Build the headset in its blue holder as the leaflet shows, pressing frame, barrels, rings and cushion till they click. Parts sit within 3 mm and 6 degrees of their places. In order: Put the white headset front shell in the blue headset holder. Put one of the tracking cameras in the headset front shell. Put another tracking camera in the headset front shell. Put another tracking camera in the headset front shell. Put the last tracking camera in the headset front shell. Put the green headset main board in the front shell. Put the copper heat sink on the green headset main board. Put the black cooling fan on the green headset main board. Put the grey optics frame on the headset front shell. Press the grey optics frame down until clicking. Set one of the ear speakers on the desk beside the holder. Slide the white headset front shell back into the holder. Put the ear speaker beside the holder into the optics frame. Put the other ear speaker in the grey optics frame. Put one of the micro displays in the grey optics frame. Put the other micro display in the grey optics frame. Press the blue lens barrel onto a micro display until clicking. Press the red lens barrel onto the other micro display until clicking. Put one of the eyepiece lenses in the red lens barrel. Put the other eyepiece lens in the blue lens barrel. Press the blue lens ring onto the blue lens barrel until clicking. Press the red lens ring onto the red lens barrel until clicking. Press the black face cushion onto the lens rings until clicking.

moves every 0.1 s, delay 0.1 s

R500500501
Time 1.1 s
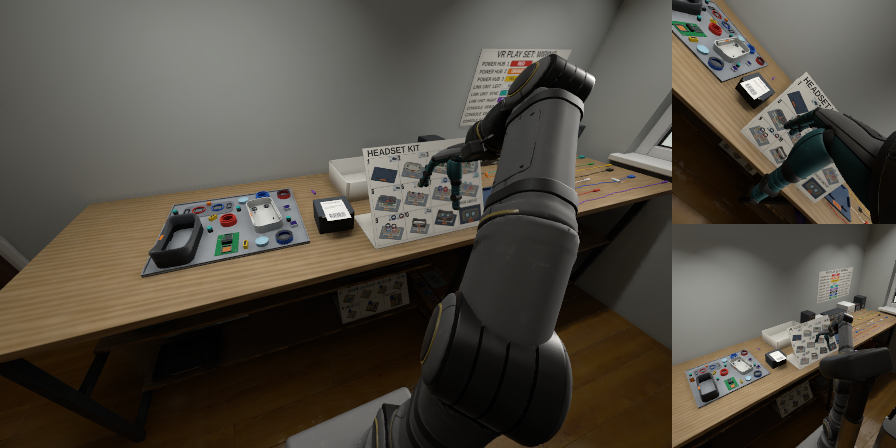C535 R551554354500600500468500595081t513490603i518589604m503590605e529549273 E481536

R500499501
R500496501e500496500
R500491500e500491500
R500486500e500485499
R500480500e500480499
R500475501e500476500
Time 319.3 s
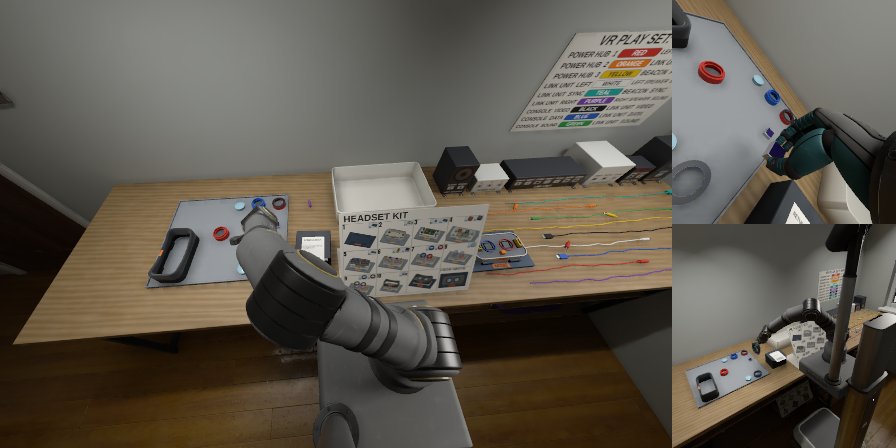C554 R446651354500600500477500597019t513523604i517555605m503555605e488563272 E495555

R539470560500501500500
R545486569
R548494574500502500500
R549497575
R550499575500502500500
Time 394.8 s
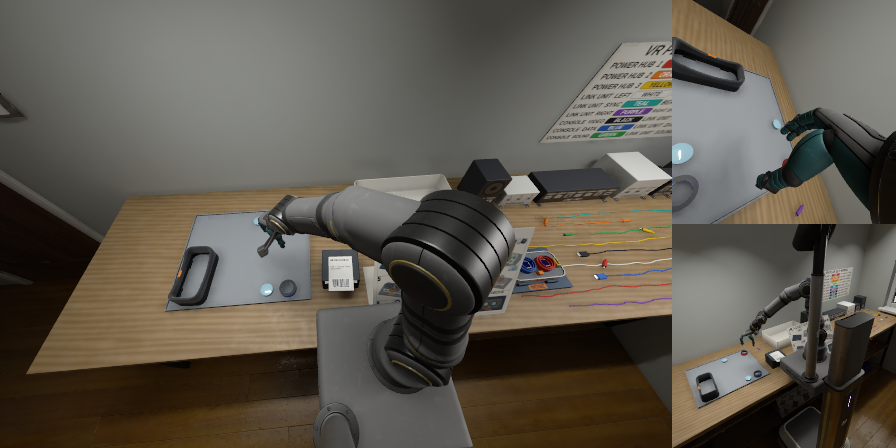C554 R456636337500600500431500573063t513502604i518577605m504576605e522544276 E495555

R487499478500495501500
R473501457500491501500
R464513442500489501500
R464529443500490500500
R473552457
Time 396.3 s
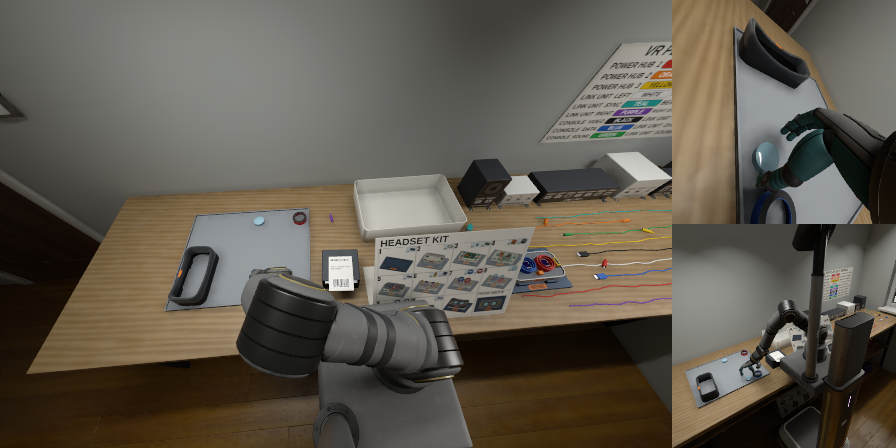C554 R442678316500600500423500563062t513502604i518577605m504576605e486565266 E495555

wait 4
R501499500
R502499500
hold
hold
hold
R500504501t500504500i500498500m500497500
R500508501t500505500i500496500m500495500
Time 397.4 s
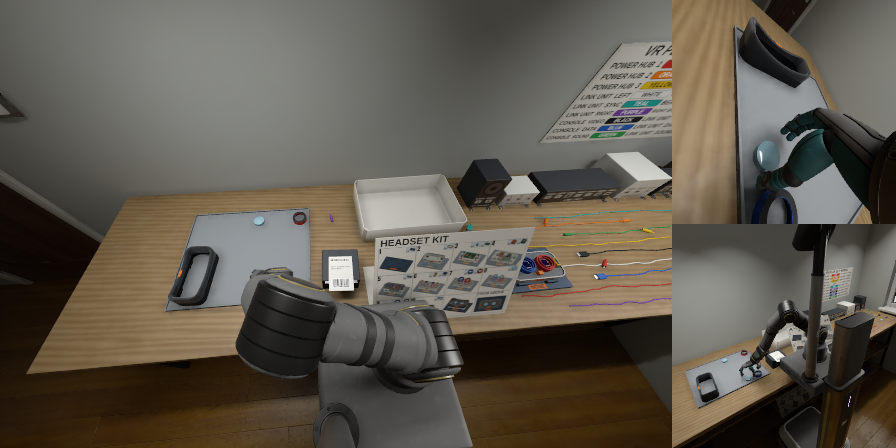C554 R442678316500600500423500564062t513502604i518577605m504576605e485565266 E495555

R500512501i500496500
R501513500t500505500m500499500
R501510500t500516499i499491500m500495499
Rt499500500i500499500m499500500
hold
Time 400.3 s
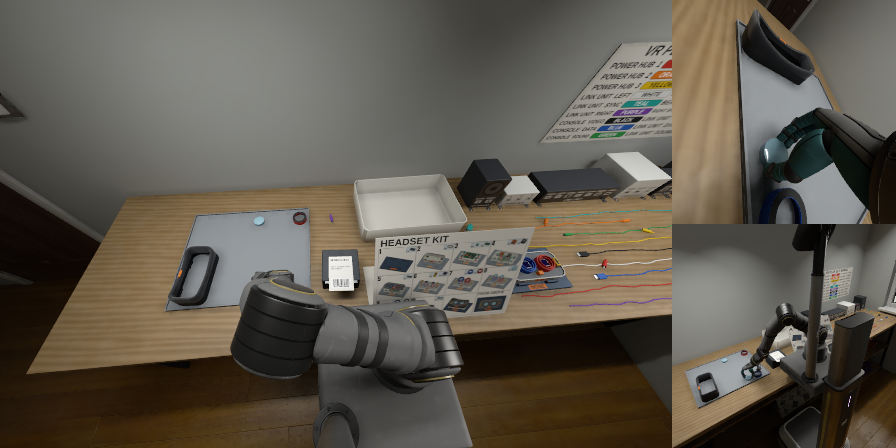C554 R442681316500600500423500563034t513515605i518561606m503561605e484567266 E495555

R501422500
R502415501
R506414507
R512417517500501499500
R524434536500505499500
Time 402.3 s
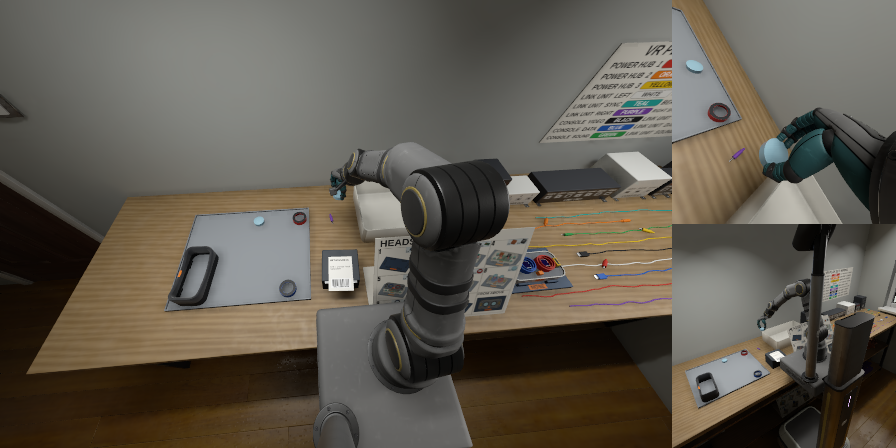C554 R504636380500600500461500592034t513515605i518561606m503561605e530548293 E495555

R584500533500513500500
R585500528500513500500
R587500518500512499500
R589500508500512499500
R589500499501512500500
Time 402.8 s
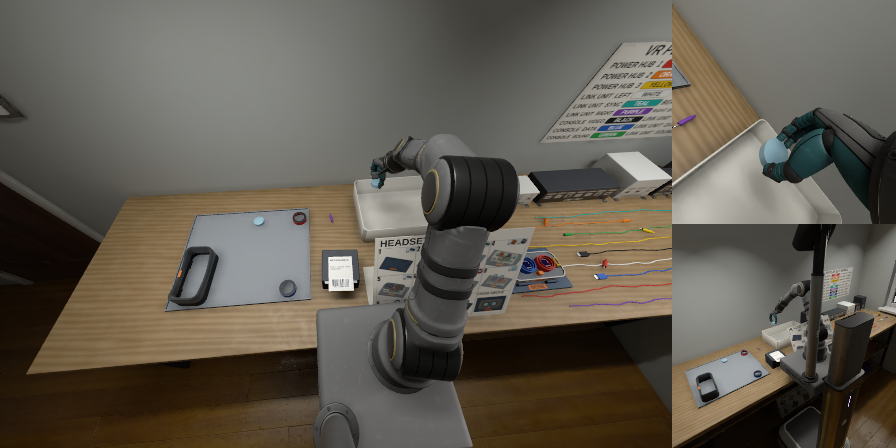C554 R537637392499600500477500597034t513515605i518561606m503561605e539552300 E495555

R590500493501512500500
R589500490501512500500
R589500489500511499500
R589500488500512500500
R589500488500512500500
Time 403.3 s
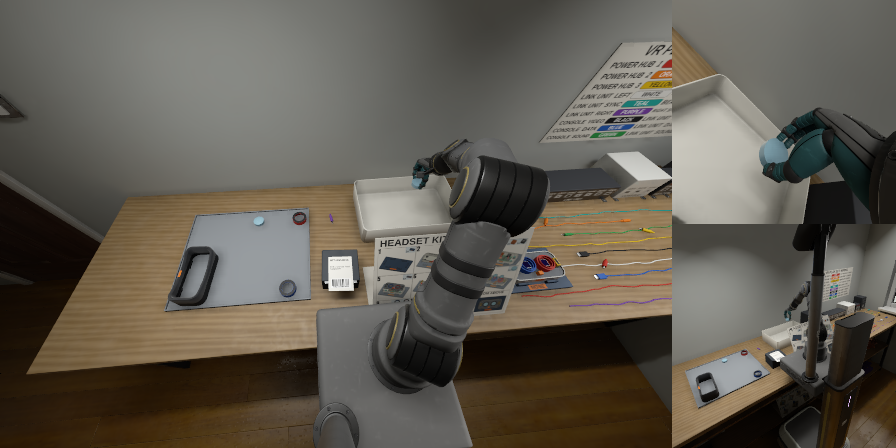C554 R571637391499600500492500600034t513515605i518561606m503561605e550554300 E495555

R589500486500512500500
R588501482500511499500
R585501474500511499500
R582502465500511499500
R577502456500511500500
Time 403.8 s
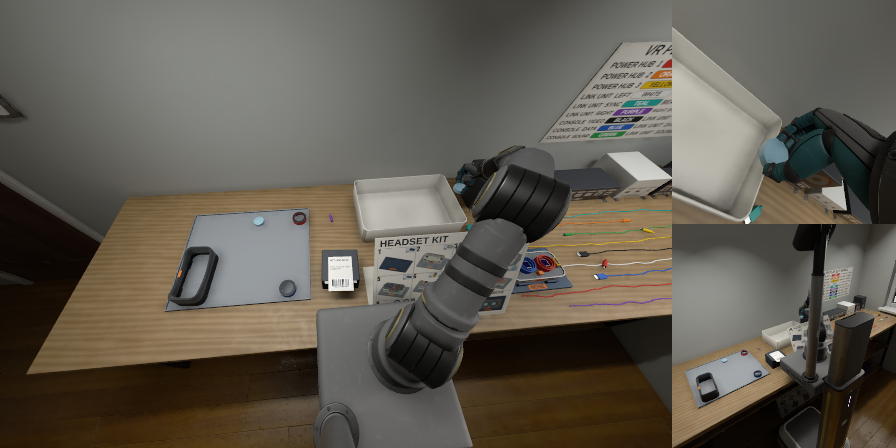C554 R606637384500600500508500600034t513515605i518561606m503561605e561560302 E495555

R573503450500511500500
R570503446500511500500
R569503444500511499500
R569503443500511500500t500514497i500492498
R569503443500511500500
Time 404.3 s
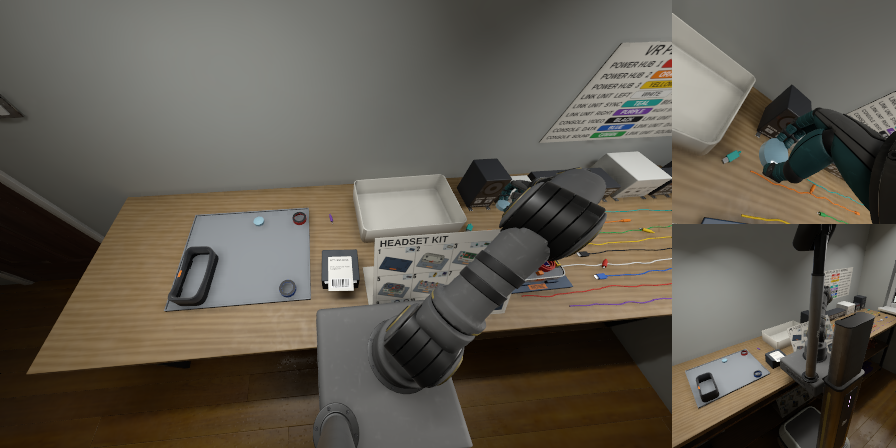C554 R634638365499600500522500597034t513515605i518561606m503561605e572564297 E495555

R568504443500511500500
R565504445500511499500
R547503459
R527502476
hold
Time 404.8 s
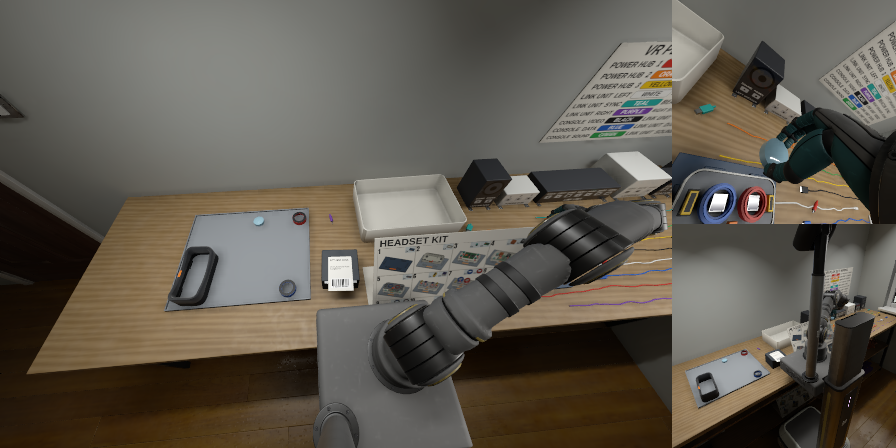C554 R659640344500600500536500593033t512515604i518561605m503561606e583571291 E495555

hold
hold
hold
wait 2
R499499501t502513497
R498499501
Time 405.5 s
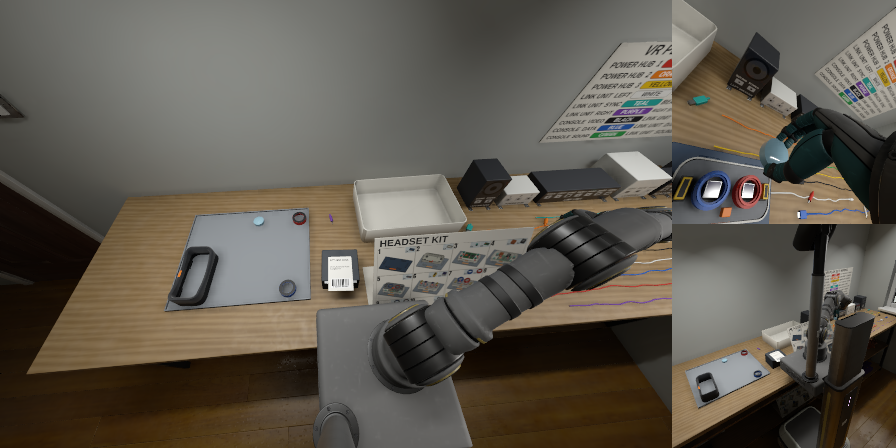C554 R662640342500600500537500593033t512515604i518561605m503561606e584573290 E495555

hold
hold
hold
hold
R517510488500503500500
R532524476500505500500
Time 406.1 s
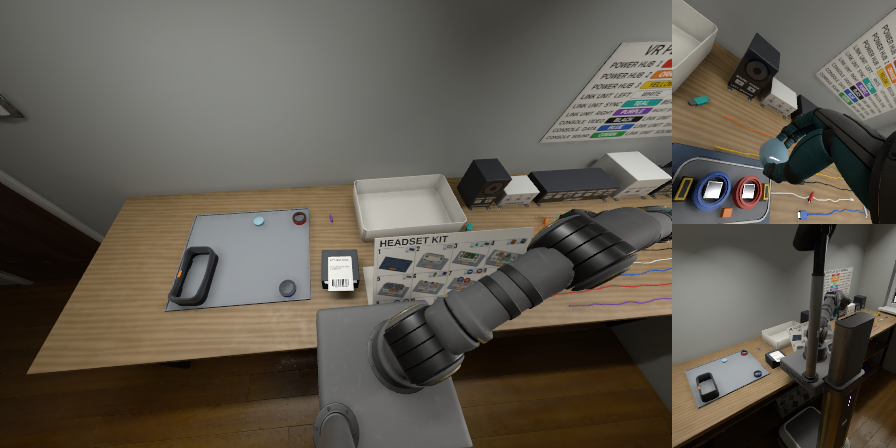C554 R662640342500600500537500593033t512515604i518561605m503561606e584572290 E495555

R534546474
R524563481
R512564490
R504555496
R502538499
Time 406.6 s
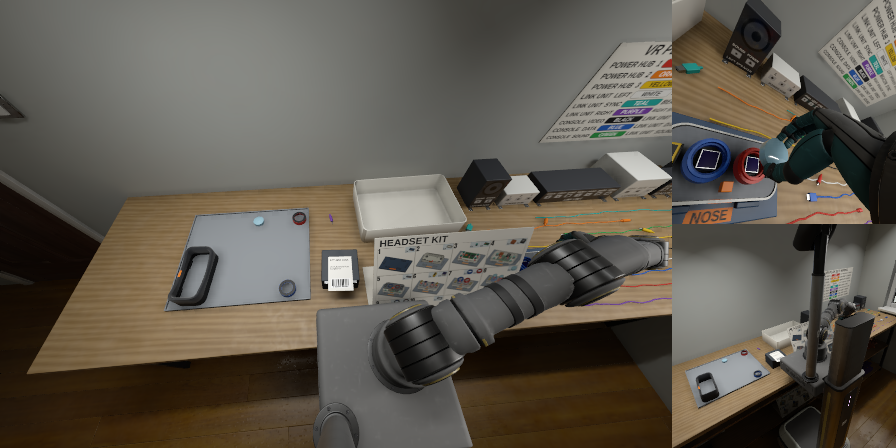C554 R672659334500600500541500591033t513515604i518561605m503561606e592585288 E495555

R500523500
R499512501
hold
hold
hold
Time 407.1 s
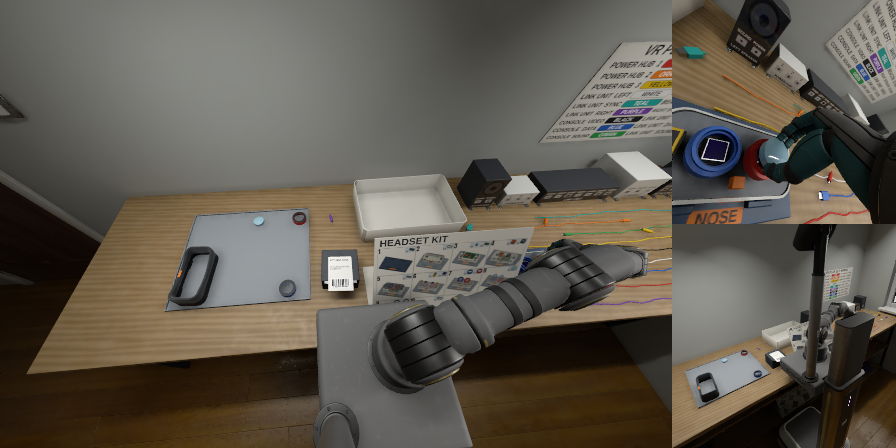C554 R672667334500600501541499591033t513515604i518561605m503561606e594591287 E495555

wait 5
R499500500
R499501499
R499501498
R499501499
R500501500t501513498i499492498m501495497
R500501501
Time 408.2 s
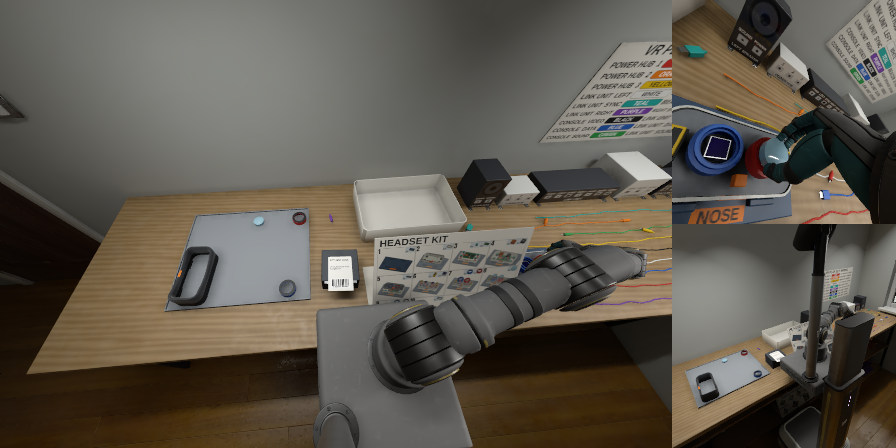C554 R672667334500600500541499591033t513515604i518561605m503561605e594591287 E495555

R501502501
R501502501
R501502501
R500501501
R500502501
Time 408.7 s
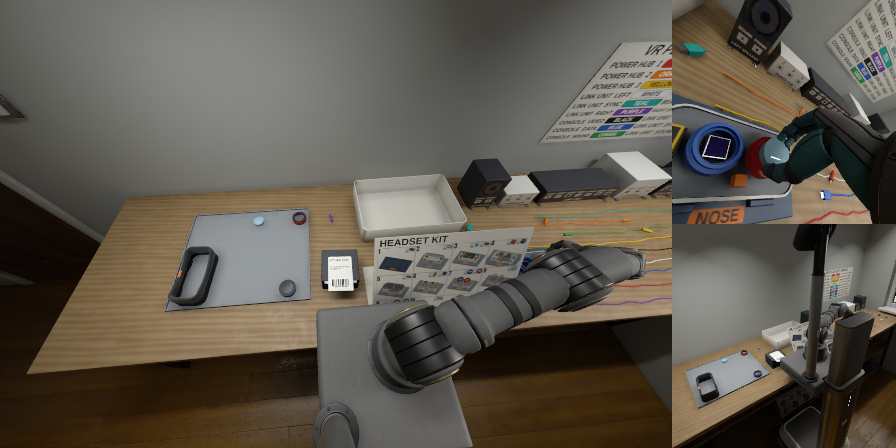C554 R672668334500600500541500591034t512515604i518561605m504561604e594592287 E495555

R499502500
R499503500
R499504500
hold
hold
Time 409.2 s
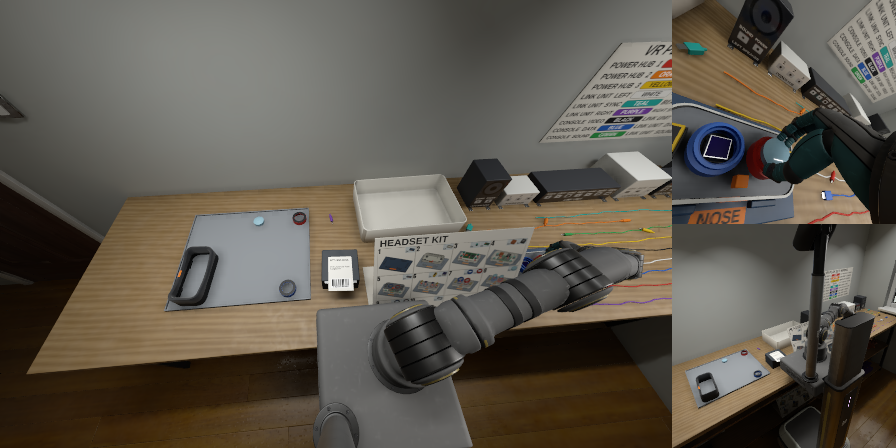C554 R672669334500600500541499591034t513515604i518561605m504561604e595592287 E495555

hold
hold
Rm500496500
R500500501
hold
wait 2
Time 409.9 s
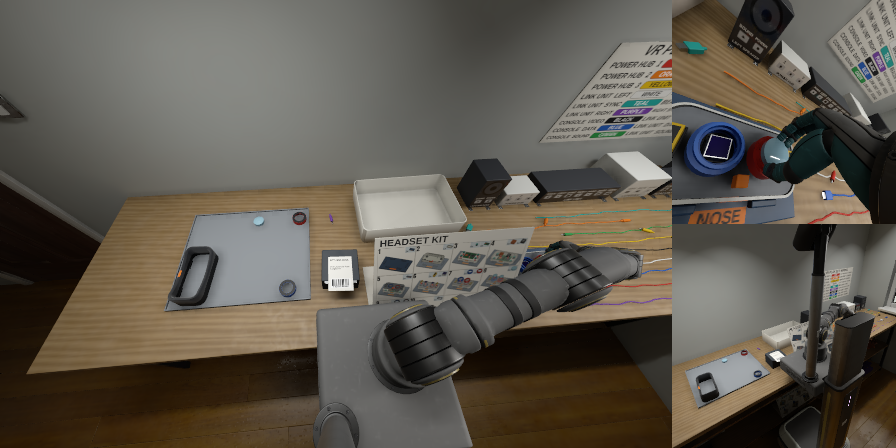C554 R672669334500600500541500591034t513515604i518561605m504561605e595593287 E495555

hold
R499499500
Rt501510499i499495499m500497499
Rt500503500i500498500m500499500
R500498500t500499500i500501500m500501500
Rt500499500i500501500m500502500
R500497501t500498500i500502500m500502500
R499497501t500498500i500502500m500503500
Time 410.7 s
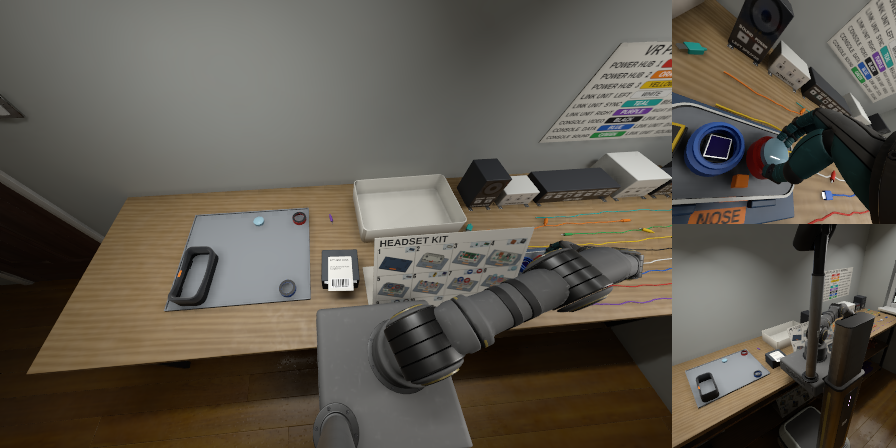C554 R672669334500600500541500591037t513513605i518563605m504563605e595592287 E495555

R499496501t500494500i500507500m500506500
R499495500i500507500m500507500
R500489500i500506500
R500467500m500503500
R499444501
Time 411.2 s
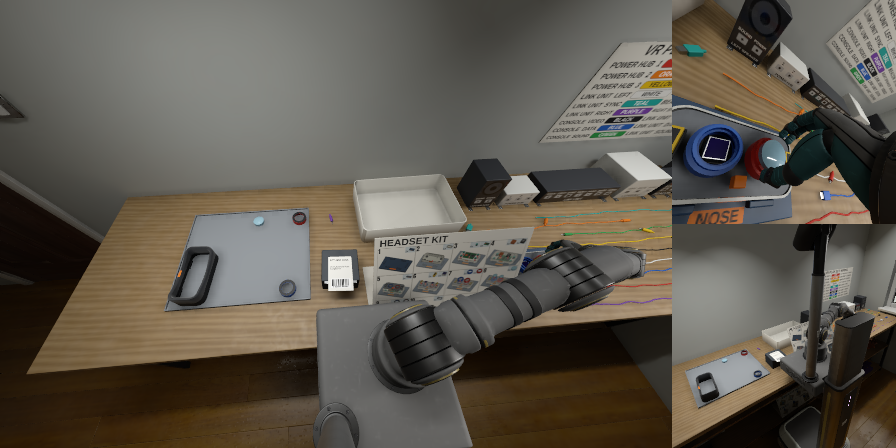C554 R672667334500600501541499591050t512508605i518570605m504570605e594591287 E495555

R497426502
R491420505
R477429514500497500500
R460443524500495500500
R444464535500492500500
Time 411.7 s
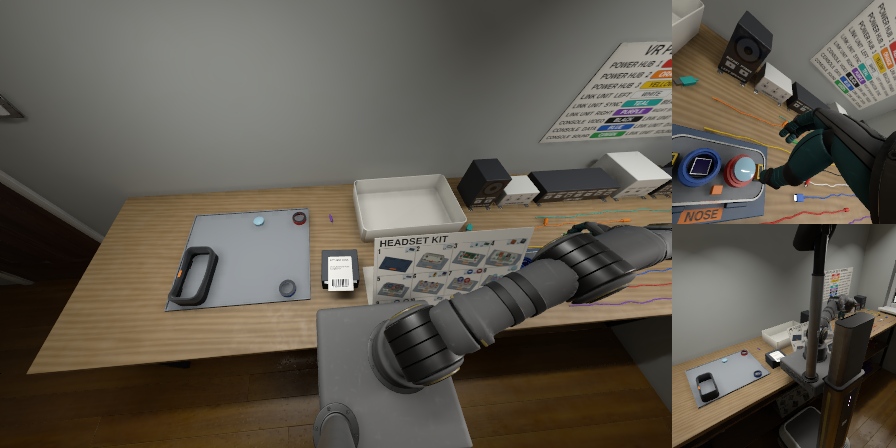C554 R670642335501600501541499591052t512507605i518571605m504571605e589578287 E495555

R434481542500491500500
R429492546500490500500
R427497547499489501500
R426499547499489501500
R426500546499489501500
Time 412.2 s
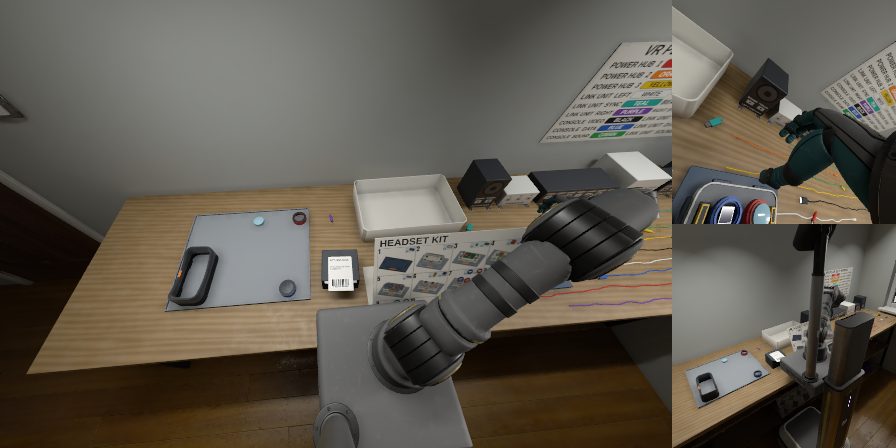C554 R646633351501600501530499595052t512507605i518571605m504571605e575562290 E495555

R425500545500489500500
R424500542500489500500
R422500538500490500500
R420500534500490500500
R418500531500490501500
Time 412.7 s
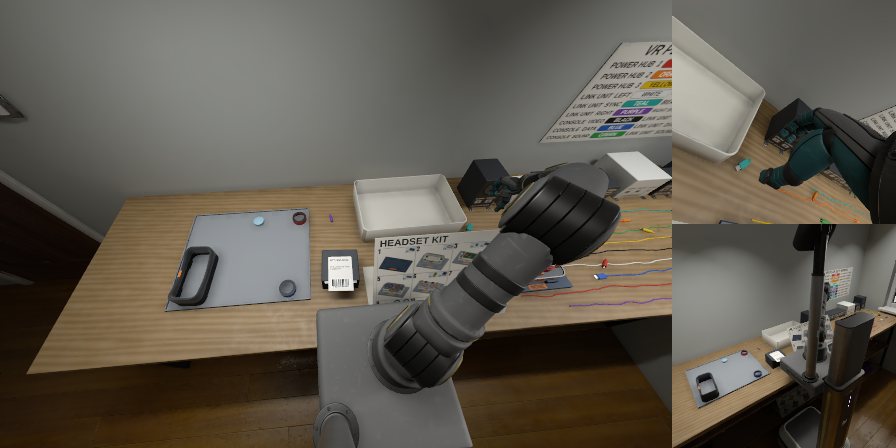C554 R618633368501600501516499599052t512507605i518571605m504571605e563555293 E495555

R418500529500490501500
R418500528500490501500
R418500528500490500500
R417500528500490500500
R417500527500490500500
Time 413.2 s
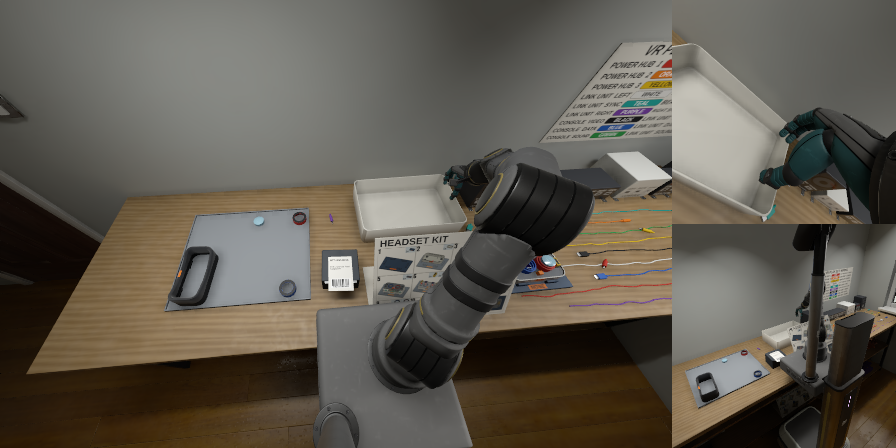C554 R586633380501600501503499600052t512507605i518571605m504571605e553551293 E495555

R417500525500490500500
R416500522500490500500
R415500518500490500500
R414500514500491500500
R414500510500491501500
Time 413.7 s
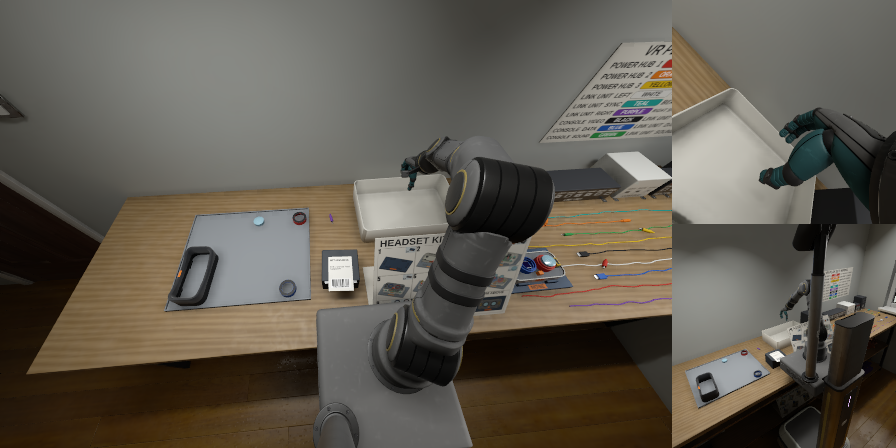C554 R554634390501600501490500599052t512507605i518571605m504571605e544550296 E495555

R414500508500491501500
R414500507500490501500
R413500507500490500500
R414499506500490500500
R413500505500490500500
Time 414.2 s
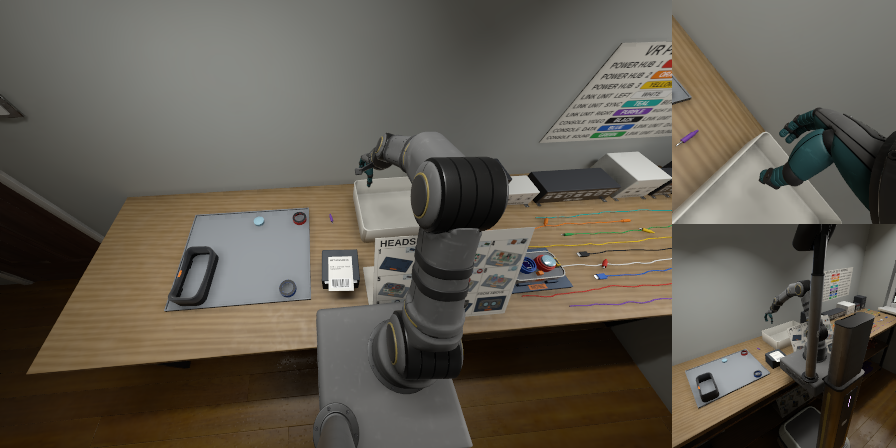C554 R521634393500600500477500597052t512507605i518571605m504571605e533551299 E495555

R414500504500490500500
R414501501500490500500
R414502497500490500500
R414502492501490501500
R414503488501490501500
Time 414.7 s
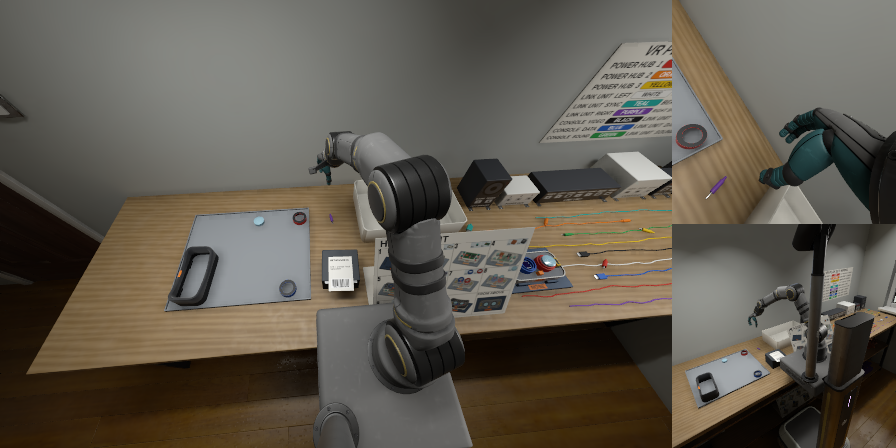C554 R487634395501600500464501593052t512507605i518571605m504571605e520556303 E495555

R415503486501490501500
R415504485500490500500
R421504485500490500500
R444503489
R469501493
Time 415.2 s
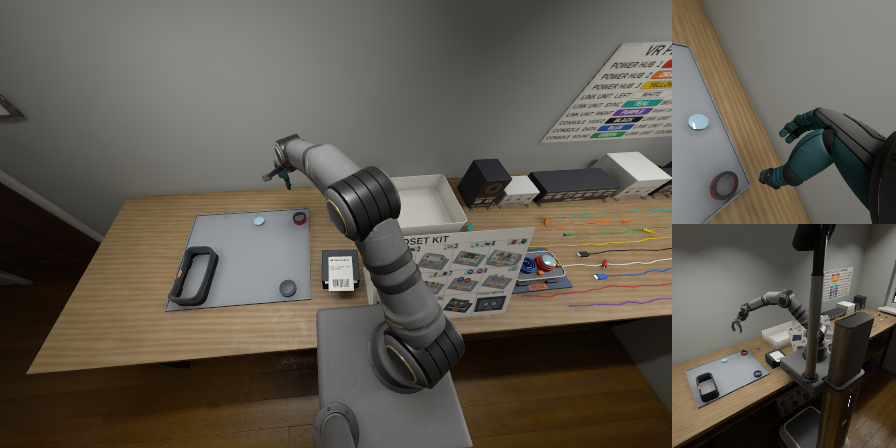C554 R454635390501600500452500588052t512507605i518571605m504571605e507563305 E495555

hold
hold
hold
hold
hold
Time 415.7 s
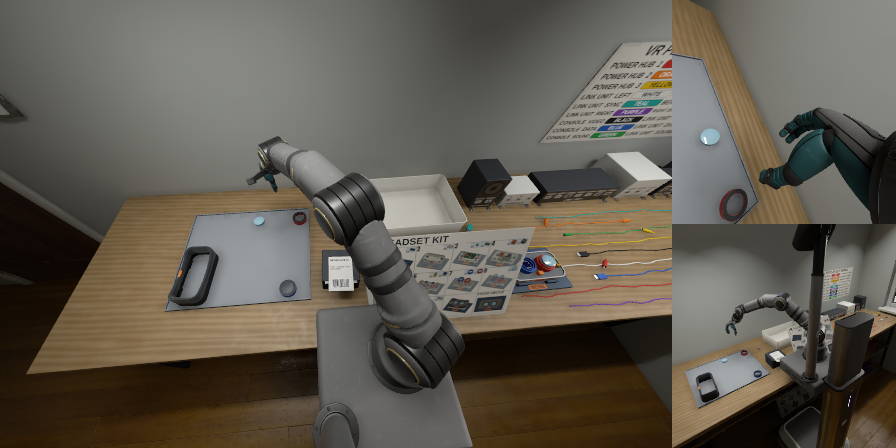C554 R446636389501600500449500586052t512507605i518571605m504571605e503566305 E495555

hold
R502499500
R503499500
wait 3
R497500500500499500500
R476500497500497500500
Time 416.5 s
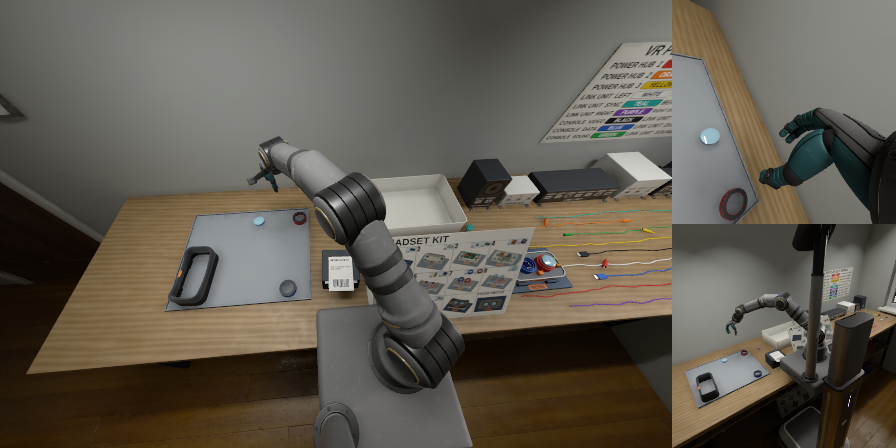C554 R446636389501600500449500586052t512507605i518571605m504571605e504566305 E495555

R452503493500494501500
R437516490500493501500
R438533490500493501500
R454553492
R473569495
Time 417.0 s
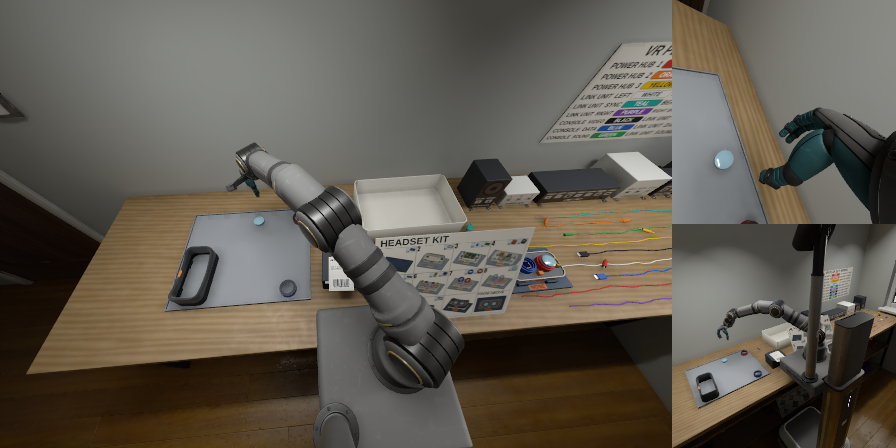C554 R428642386501600500443500582052t512507605i518571605m504571605e496575307 E495555

R488579498
R496582499
R500571500
R501557500
R502537500
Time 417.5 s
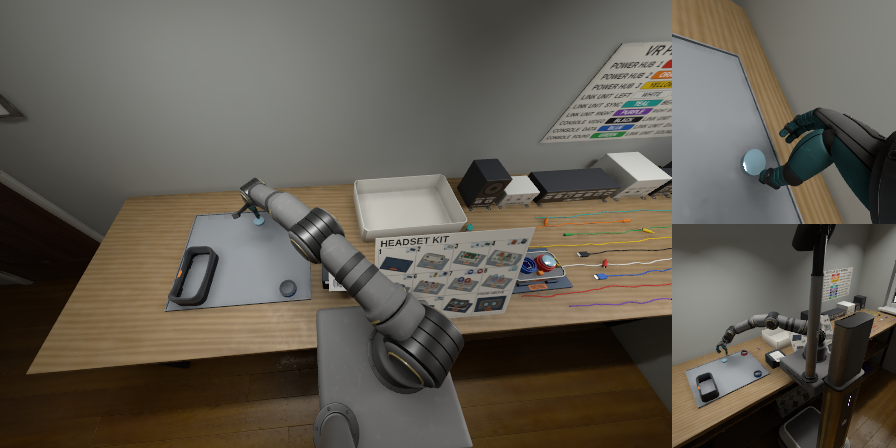C554 R423670385500600500442500581052t512507605i518571605m504571605e490593311 E495555

R502523500
R501511500
R501505500
hold
hold
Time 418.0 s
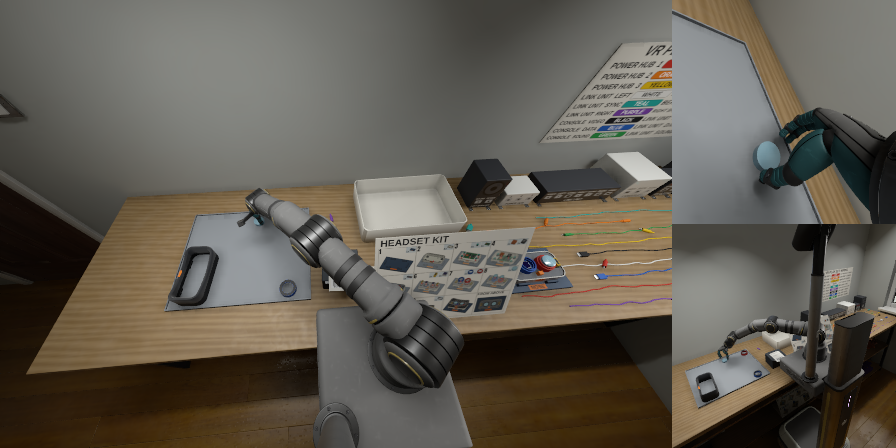C554 R423678385500600500442500581052t512507605i518571605m504571605e489600312 E495555

hold
R500508500500499500500
R500515500
R500515500
R501510500
hold
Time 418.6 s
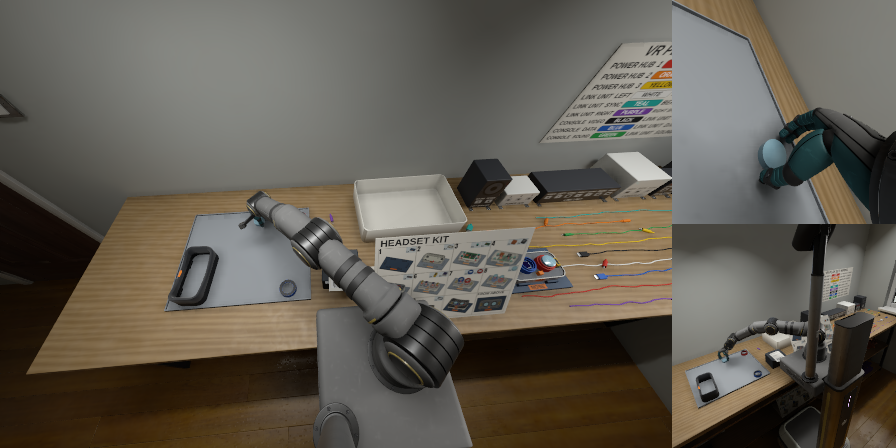C554 R423682385500600500441500581052t512507605i518571605m504571605e489603312 E495555

hold
hold
hold
Rt500505500i500495500m500495500
hold
Rt500505500i500495500m500495500
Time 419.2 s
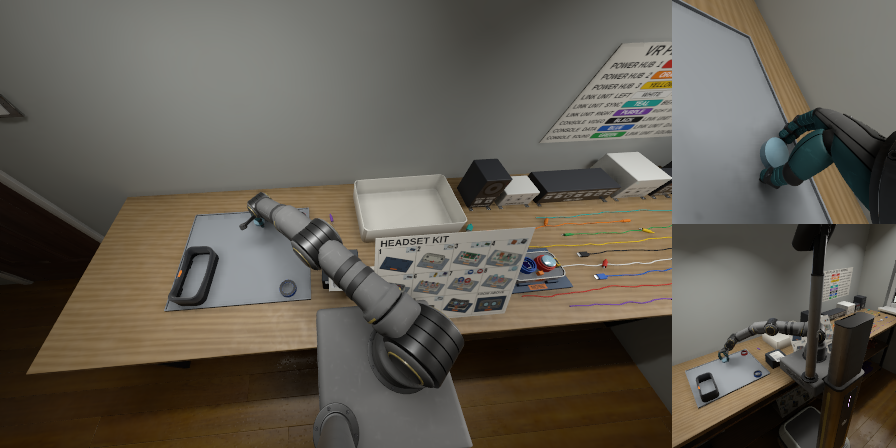C554 R423683385500600500441500581047t513509605i518569605m504569605e489604312 E495555

Rt500504500i500495500m500495500
Rt500504500i500495500m500495500
Rt500504500i500495500m500495500
Rt500504500i500495500m500495500
Rt500502500i500499500m499500500
Rt500507499i500497499m500499500
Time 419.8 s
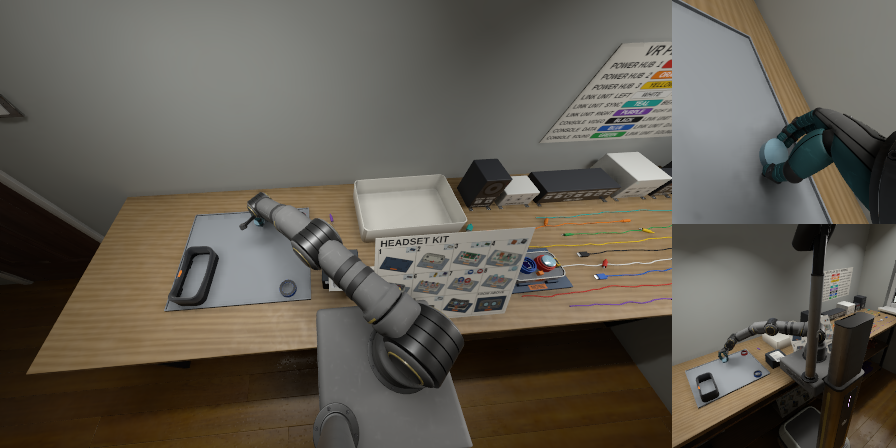C554 R423683386500600500441500581035t513514605i518562606m504561605e489604312 E495555

Rt501512498i500494499m500498499
Rt501513498i500493499m500497499
Rt501513498i499491499m500495499
Ri499491498m500494499
hold
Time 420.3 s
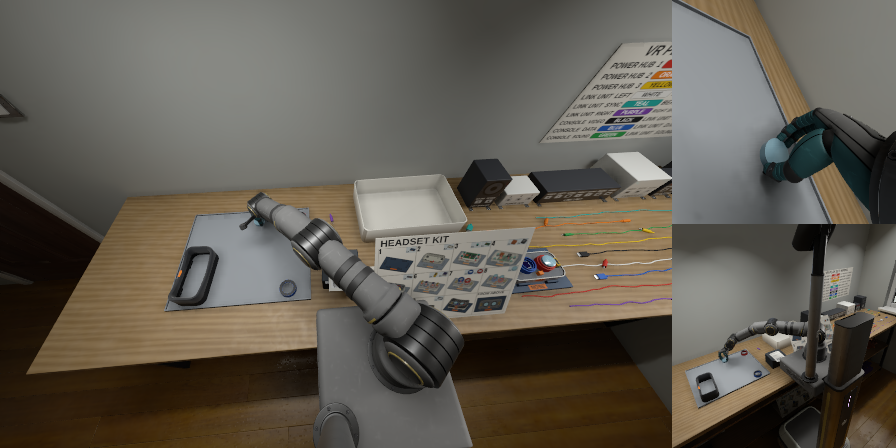C554 R423683385500600500441500581033t513516605i518562606m503562605e489604312 E495555

hold
R501492500
R501482500
R500460500
R500439499
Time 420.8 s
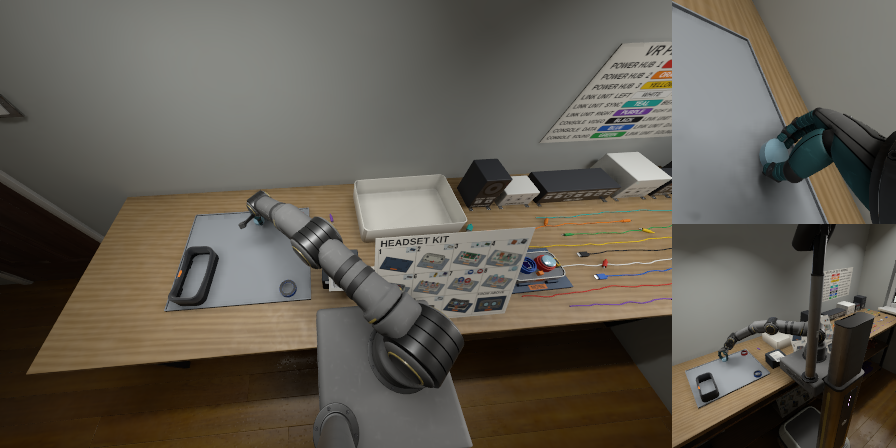C554 R423680385500600500441500581033t513515605i518561605m503561605e489603312 E495555

R501423499
R501415499
R502412500
R502411500
R506412502
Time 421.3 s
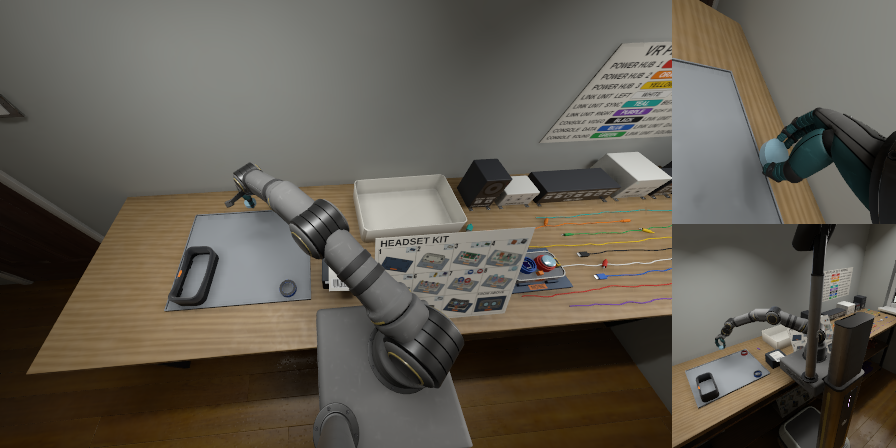C554 R423651385500600501441499581033t513515605i518561605m503561605e491586310 E495555

R513416505
R532432514499501499500e516476498
R551451523499503499500e523474501
R567472531499504500500
R575486535500505500500
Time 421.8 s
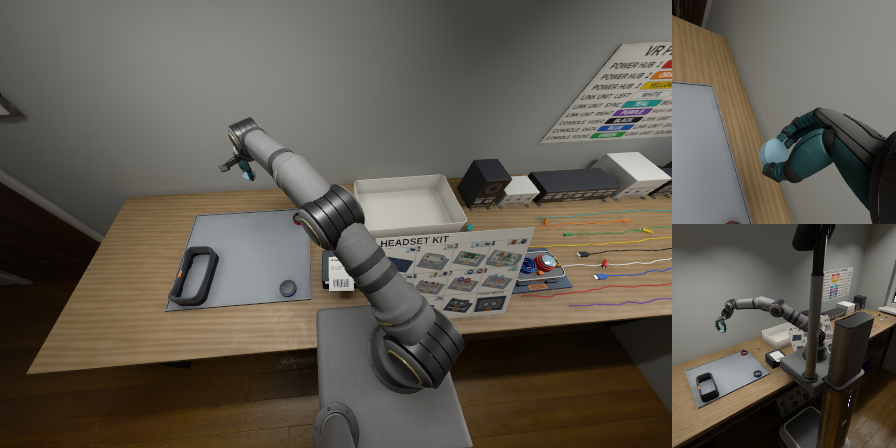C554 R433624390500600500443500582033t513515605i518561605m503561605e497575308 E495555

R579494537500505500500t500514497
R580498538500505500500
R580499538500505500500
R581499538500505500500
R581499536500505499500
